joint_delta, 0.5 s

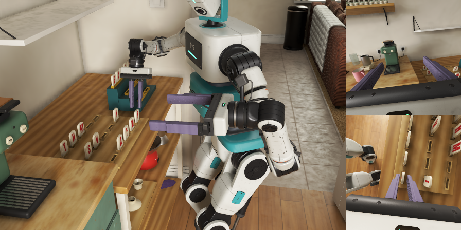R joints 38 60 -39 135 -105 91 -2, 352 -191 94, 13 27 -95, 90 -44 0, 24. L joints -12 40 73 116 -66 83 -31, 363 452 366, 85 -52 -7, -52 -85 5, 128. Torso joints 350. Base. Camera 529 1238 760, -21 -87 -45, -97 25 -3

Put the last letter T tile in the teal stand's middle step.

R469504488487473467481500 B500500500
